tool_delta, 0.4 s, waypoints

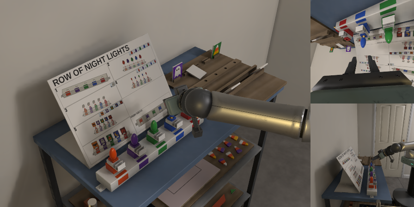R 60 668 897, -23 55 81, -92 15 -36, 35. Base. Camera 1703, 0 61 80, 100 0 0

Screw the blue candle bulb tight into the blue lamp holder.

R487498514484558482500 B500500500
